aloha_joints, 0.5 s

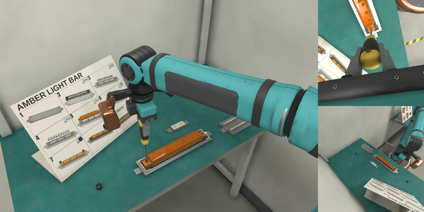R joints -13 -14 110 0 84 -63, 499 99 194, 0 0 -100, -97 25 0, 31. Camera 26 399 732, 62 -47 -63, -61 -79 -1
[-0.222, -0.248, 1.917, -0.001, 1.471, -1.101, 0.28]

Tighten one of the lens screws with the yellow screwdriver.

[-0.218, -0.247, 1.918, 0.003, 1.472, 0.074, 0.20]
